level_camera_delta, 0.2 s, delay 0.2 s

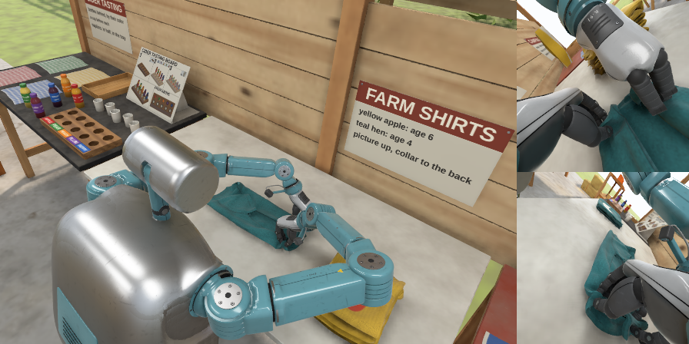R 129 889 799, 1 100 0, -65 1 76, 2, tips 15 40 123, 20 58 124, 4 57 124. L 194 889 877, 1 100 0, -82 1 58, 3, tips 16 -40 122, 21 -59 124, 4 -58 124. Base. Camera 906, 3 60 80, 100 -4 0

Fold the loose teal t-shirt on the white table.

R491484508499500499498t502514495i500490497m500496499 L490487510499500500497t501488496i499510496m501505498 B500500500
